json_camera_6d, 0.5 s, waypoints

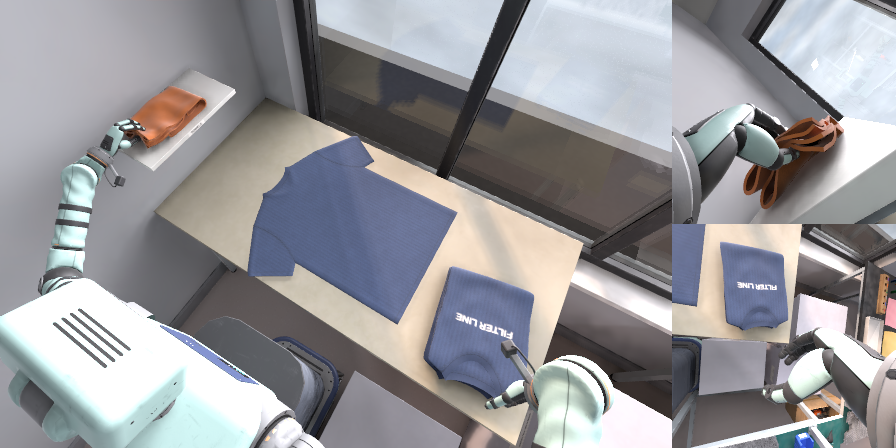R 303 329 624, -51 61 61, 81 10 58, 43, tips 13 12 104, 18 67 105, 3 67 105. L -579 -273 995, 42 -41 81, -24 81 53, 6, tips 14 -29 104, 19 -48 106, 4 -48 106. Base. Camera 1151, -3 -46 -89
{"right": {"position": [0.303, 0.329, 0.624], "rotation": [-0.298, -0.787, 0.539, 0.805, 0.096, 0.585], "gripper": 0.043, "thumb": [0.013, 0.012, 0.104], "index": [0.018, 0.067, 0.105], "middle": [0.003, 0.067, 0.105]}, "left": {"position": [-0.579, -0.273, 0.995], "rotation": [0.877, 0.415, -0.243, -0.236, 0.812, 0.534], "gripper": 0.006, "thumb": [0.014, -0.029, 0.104], "index": [0.019, -0.048, 0.106], "middle": [0.004, -0.048, 0.106]}, "base": [0.000, 0.000, 0.000]}

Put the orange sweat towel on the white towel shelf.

{"right": {"position": [0.303, 0.329, 0.624], "rotation": [-0.298, -0.788, 0.539, 0.805, 0.095, 0.585], "gripper": 0.042, "thumb": [0.013, 0.012, 0.104], "index": [0.018, 0.067, 0.105], "middle": [0.003, 0.067, 0.105]}, "left": {"position": [-0.586, -0.253, 1.000], "rotation": [0.876, 0.416, -0.244, -0.230, 0.805, 0.547], "gripper": 0.000, "thumb": [0.015, -0.050, 0.096], "index": [0.017, -0.033, 0.099], "middle": [0.004, -0.039, 0.101]}, "base": [0.000, 0.000, 0.000]}
